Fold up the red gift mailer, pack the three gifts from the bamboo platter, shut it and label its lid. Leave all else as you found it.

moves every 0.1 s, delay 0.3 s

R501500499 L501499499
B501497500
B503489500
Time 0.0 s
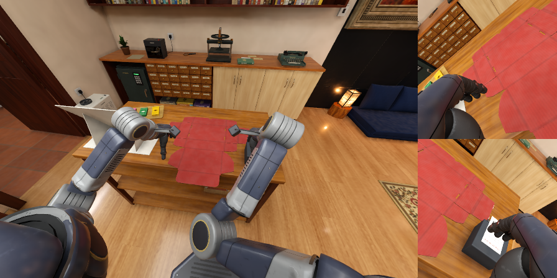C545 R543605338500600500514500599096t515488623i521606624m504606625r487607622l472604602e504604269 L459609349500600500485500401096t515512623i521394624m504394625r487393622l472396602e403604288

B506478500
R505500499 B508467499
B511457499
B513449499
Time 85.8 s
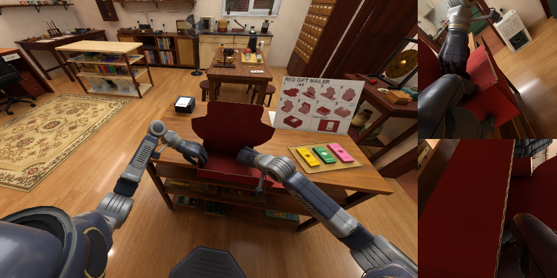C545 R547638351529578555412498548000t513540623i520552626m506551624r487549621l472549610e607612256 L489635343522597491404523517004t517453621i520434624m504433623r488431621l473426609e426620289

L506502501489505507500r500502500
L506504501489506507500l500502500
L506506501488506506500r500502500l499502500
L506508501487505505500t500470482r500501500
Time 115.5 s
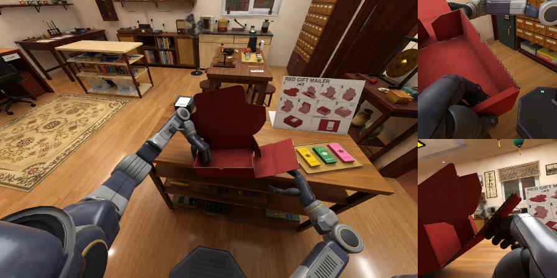C545 R565622320431542559527439574071t515504624i521590625m504589625r488590622l473590609e534633228 L489637344492588453407511536004t520452623i522433624m504434623r488435621l472434609e438600313

Ri500499500
hold
hold
hold
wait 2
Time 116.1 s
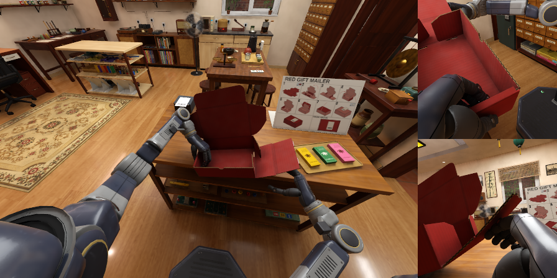C545 R565622320431542559527439574070t515504624i521589625m504589625r488590622l473590609e534633228 L489637344492588453407511536004t520452623i522433624m504434623r488435621l472434609e438600313

L498496499500500501500t500475486i499514496m500505499r500503499l500501500
L497484501502500500500t500494498i500503500m500501500r500501500l500501500e491493502
L505480504508498500500t501501500i500499500m500499500r500499500l500499500e487491502
L514484505514495500500t501502500i500498500m500498500r500498500l500496500e489495501
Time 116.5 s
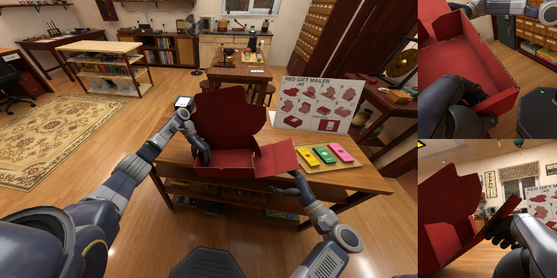C545 R565622320431542559527439574070t515504624i521589625m504589625r488590622l473590609e533633228 L489636344492588453408511537004t519452623i522433624m504434623r488435621l472434609e438600313

L518491505516493500500t501502500i500496500m500497500r500496500l500495500
L516499505516493501500t500506500i500495500m500494500r500494500l500494500
L512506505512494501500t497527500i500485501m500485502r500487500l500487500
L508511503508495500500t496535500i499478501m500478502r500482501l500481500
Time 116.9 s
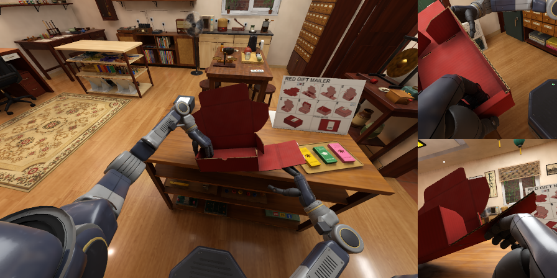C545 R564622320431542559526438574070t515504624i521589625m504589625r488590622l473590609e533633228 L494630347494595469405505532010t520456624i522430625m504431623r488432621l472431609e433598312

L504514501504497500500t496536500i499473500m500475502r500475500l500480498
R500500499 L501514500t498530500i499478498m500477500r500476500l501482495
L500514499t499522498i500488498l501487494
Ri500501500 L500517498t500513498m499487499r499488499l500490495
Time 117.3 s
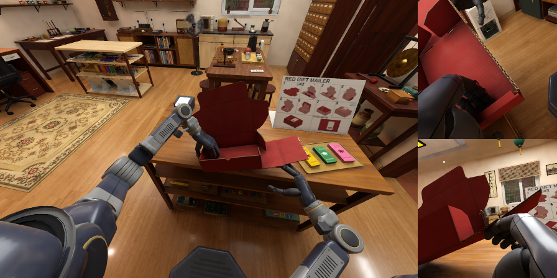C545 R564622320431542559526439574070t515504624i521589625m504589625r488590622l473590609e533633227 L498634349495598481403500526067t516489625i521406626m504409626r488412622l472410609e431602310

L502521498m499487500r499488499
L503524498m498487500r498489499
Ri502504500 L503523497499501505500m497487500r497488498
Ri503504500 Lm496488500r496487498
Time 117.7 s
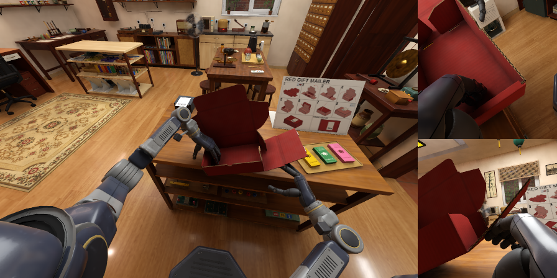C545 R565623320431542559527439574069t515504624i519586625m504589625r488590622l473590609e534633229 L498636351500598483403504525096t515511623i521395624m506399625r490401622l472397603e432604309

Ri502502500 Lm497496500r499498500
Lm496498501r501504501
Lm496500501
Lm496502501
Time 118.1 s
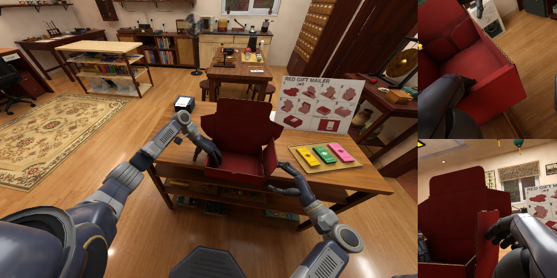C545 R565622320431542559527439574071t515504624i521590625m504589625r488590622l473590609e534633228 L498640350500598483403504526096t516512623i521395624m505388624r486387620l472395602e432605308

Lm496503501
Ri500499500 Lm496504502
Lm496505502
Lm496506503
Ri499499500 Lm496507503
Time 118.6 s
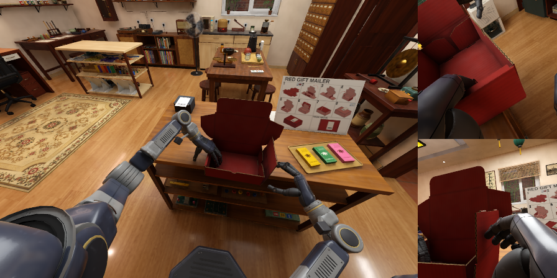C545 R565622320431542559527438574071t515504624i522591625m504589625r488590622l473590609e534633228 L498640350500598482404504526096t516512623i521395624m505388624r488393621l472395602e432605308

Lm496508503
Ri500498500 Lm496509503
Ri500498500 Lm496509503
Lm496510503
Lm496510503
Lm496511503
Lm496511503
Lm496512502
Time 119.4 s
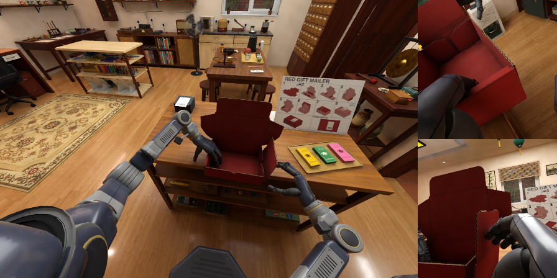C545 R565622320431542559527438574070t515504624i521589625m504589625r488590622l473590609e534633228 L499640350500598482404505526096t516512623i521395624m504390625r488393621l472395602e432605309

Lm497512502
Lm497513503
Lm497513503
Ri501499501 Lm497513503
Lm497514503
hold
Lm497515503
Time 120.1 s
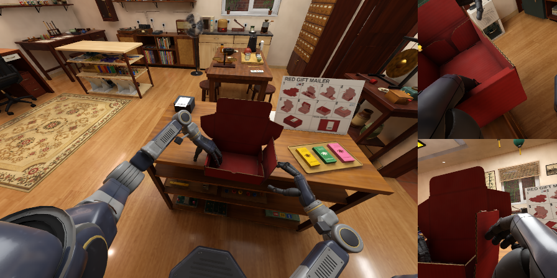C545 R565622320431542559527438574070t515504624i521589625m504589625r488590622l473590609e534633228 L499640350500598482404505526096t516512623i521395624m504391625r488393621l472395602e432605309

Ri500499500
Lm497515503
Ri500499499 Lm497516503
hold
hold
Lm497517503
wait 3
Lm498518503
Ri500500501
hold
Ri500501500
Lm498518503
hold
hold
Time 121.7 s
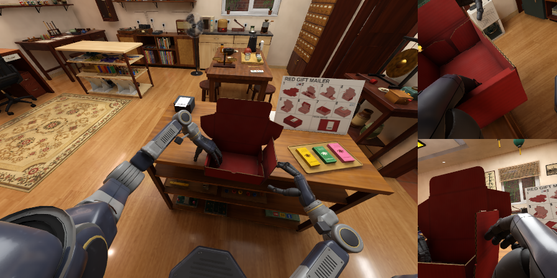C545 R564622320431542559527438574070t515504624i521589625m504589625r488590622l473590609e533633228 L499640350500598482404505526096t516512623i521395624m504393625r488393621l472395602e432605309

Lm498519503
hold
hold
hold
hold
Lm498519503
hold
hold
hold
Lm498520502
Ri501501500
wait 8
Ri500500501
hold
hold
R499501503501498503500t500505500i500499499m500495500r500495500l499496500 L494510500500499507500
R499502505502496506500
R498502505503496507500i500498499l499498500 L494511500500499508500
R497501504503498506500t500501500i500499500m500499500 L493511500
R494501503502500504500t500508500i500496500m500498500 L493512500500500508500
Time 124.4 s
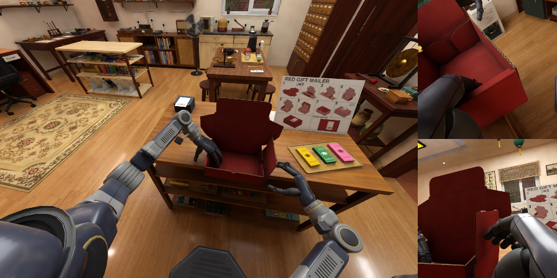C545 R564623321429539558527438574066t515506624i521589626m504587625r488587622l473587610e535633229 L499640350500598482404505526096t516512623i521395624m504393625r488393621l472395602e432605309

R490501502501500503500t501515499i500492500m500496500 L493512501
R486500502500500502500t501517498i500490500m500495499 L493512500500499508500m498522503
R484500504t500494500i500499500m500501500
R484497507502496497500i500503500 Lm498523503
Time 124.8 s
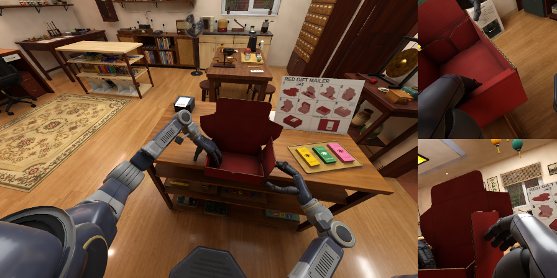C545 R563623322424531558530438572058t515512624i521586625m504584625r488585622l473583611e535633228 L499639350498598483404503527096t516512623i521395624m504392625r488393621l472395602e432604309

R486494509505492493500t499487501i500505500 Lm498524503
R488494507504493490500 L495513500
R489497504502496488500m500501500
R487499504502493487500
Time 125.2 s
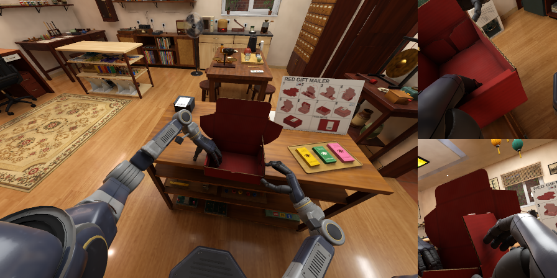C545 R557622325423531556526436572056t515512624i521583625m504583625r488585622l473583611e536634228 L498639351498598483403503526096t516512623i521395624m504394625r488393621l472395602e432605309

R486500506502489489500 Lm498515503
R490501505501492493500t500501500 Lm499513503
Lm499509503
Ri500499500 Lm499506503
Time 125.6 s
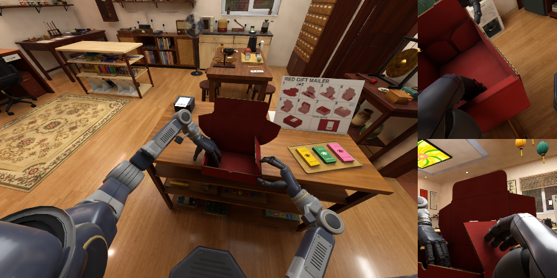C545 R553621326424540551510430571061t515509624i521586625m504584625r488585622l473583611e540635228 L498639351498599483403503526096t516512623i521395624m504400625r488393621l472395602e432604309

Lm499504504
Rt499502500m500499501 Lm499502504
Lm499501503
Lm498500503
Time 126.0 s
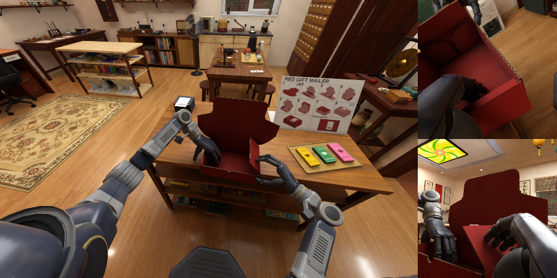C545 R551621327423544546501429570062t515508624i521585625m504585625r488585622l473583611e544635229 L498639351498599483403502526096t516512623i521395624m504403625r488393621l472395602e432604309

Rt499503500m501499501 Lm498498502
Lm498497502
Lm498496502
Lm498495502
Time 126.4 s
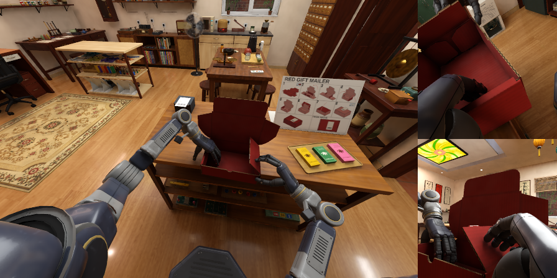C545 R551621327423544546501429570061t515508624i521585625m504585625r488585622l473584611e545635229 L498639351498599483403502525096t516512623i521395624m504401626r488393621l472395602e432604309

Lm498494501
Rt499504499 Lm498493501
Lm498492501
Rt499504500 Lm498491501
Lm498491501
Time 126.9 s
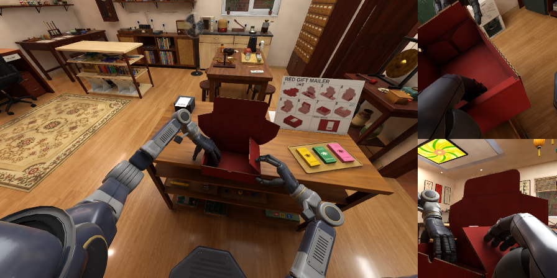C545 R551621327423544546501429570061t515508624i521585625m504585626r488585622l473584611e545635229 L497639351498599483403502525096t516512623i521395624m504399626r488393621l472395602e432604309

Lm498490500
Lm498489500
Lm497488500
Rt500504500m500498500
Lm497487500
hold
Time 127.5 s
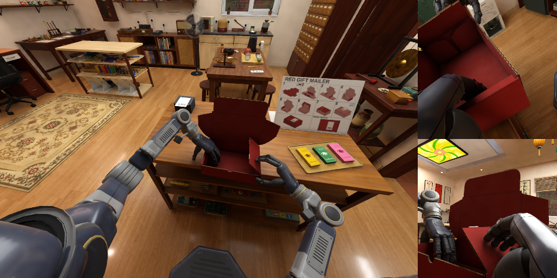C545 R551621327423544546501429570061t515509624i521585625m504585626r488585622l473584611e545635229 L497639351498599483403502525096t516512623i521395624m504397626r488393621l472395602e432604309

Lm497486499
hold
Lm497485499
Lm497485498
Rm501498499
Lm496484498
Rt500505500
Rm501498500
hold
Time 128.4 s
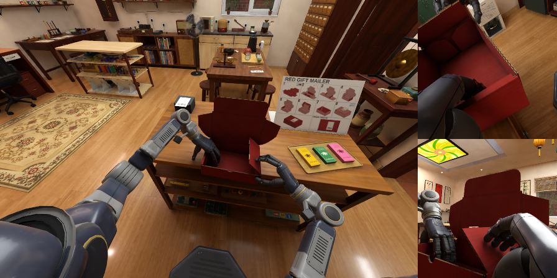C545 R551621327423545546501429570061t515509624i521585625m504585625r488585622l473584611e545635229 L497639351498599483403502525096t516512623i521395624m504394625r488393621l472395602e432604309

Rl499504499 Lm497494500
Rm500497501 Lm497500501
Rt499504500 Lm499502501
Lm499505502r498500501
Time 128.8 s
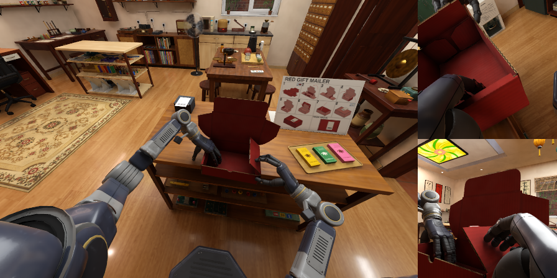C545 R551621327423545546501429570060t516509624i521585625m504585625r488585622l473584611e545635229 L497640351498599483403502525096t515512623i521395624m503383624r488393621l472395602e432605309

Rl500502499 Lm499507502
Lm500509502
Rt498504500 Lm500512502
Lm501514502r497499501
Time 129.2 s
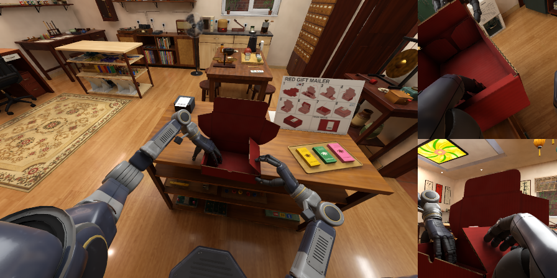C545 R551621327423544546501429570060t516509624i521585625m504585625r488585622l473586610e545635229 L497640351498599484403502525096t515512623i521395624m502381624r489394621l472395602e432605309

Rl499502499 Lm501516502
Rl499503499 Lm501516502
Rm500497500 Lm501515502r497497500
Lm500514502
Lr497496499
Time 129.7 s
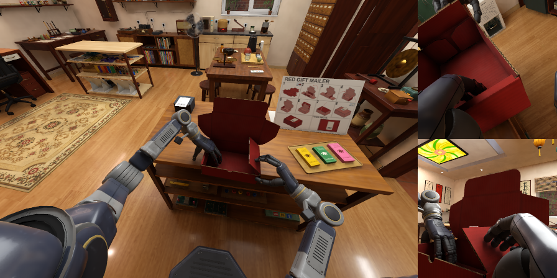C545 R551621327423544546501429570060t515509624i521585625m504585625r488585622l473584611e545635229 L498640351498599484403502525096t516512623i521395624m503389624r488395622l472395602e431605309

Lm500513503r496496499
hold
Lr499499500
Lm500511504r502501500
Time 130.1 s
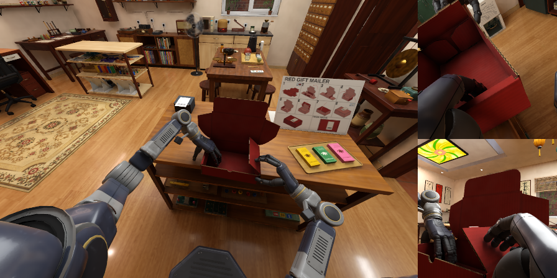C545 R551621327423544546501429570060t515509624i521585625m504585625r488585622l473584611e545635229 L498640351498599484403502525096t516512623i521395624m504393623r487393622l472395602e431605309

Rm499497500
Lm500511505
Lr501501500
Rt499504501
hold
Lm499511504
Rt500501500i500499500m500498500r500497500
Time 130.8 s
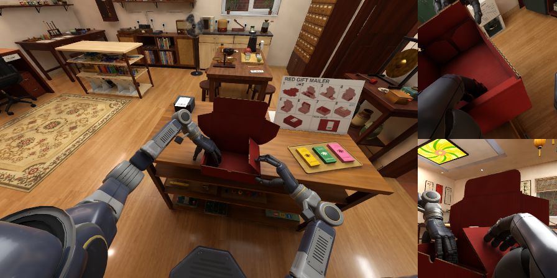C545 R551621327423544546501429570060t515510625i521585625m504585625r488585622l473584611e545635229 L498639351498599483403502525096t516512623i521395624m504394625r487393622l472395602e432604309

Rt500506499i500496500m500497500r500494500l499497499
Rt501513498i500492500m500496499
Rt501518497i500490499m500494499
Rt500511499i500496500m500496500
Rt499508499i500495500m500493500r500494500l500495499
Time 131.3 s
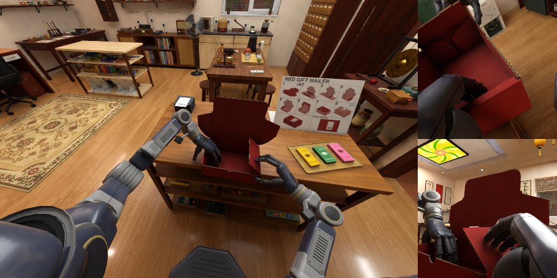C545 R551621327423544546501429570058t515511625i521582625m504585625r488581622l473582611e545635229 L498639351498599483403503525096t516512623i521395624m504394626r487393622l472395602e432605309

Rt499504500i500497500
Rt499502500i500498500l500496500
Rt499501500i500501500m500496500
Rt498500500 Lm499510503
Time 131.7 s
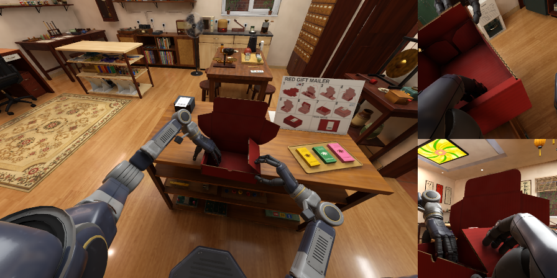C545 R550621327423544546501429570047t517517624i521577625m504583625r488578622l473579609e545635229 L498639351498599483403503525096t516512623i521395624m504394626r487393622l472395602e432604309

Ri500502500
Rt499500500
Rt499500500 Lm500510502
Rt499500500i500501500m500498500
R498502501t499500500
R492502503 Lm499510503
R485502505499501499500t499500500
R484502505497500496500
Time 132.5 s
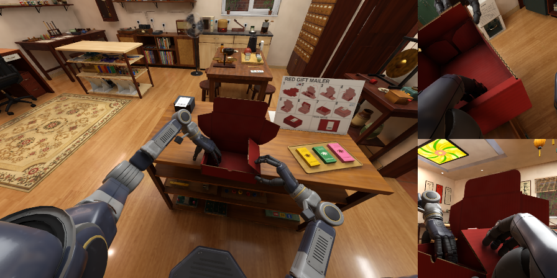C545 R550621327423544546501429570049t516514624i521577625m504580625r488575622l473575609e545635229 L498639351498599483403503525096t516512623i521395624m504394625r487393622l472395602e432605309

R488503505494499491500r500501500
R492503504492498487500 Lm500509503
R495504504491498485500
R496504504491497483500t499501500r500500501
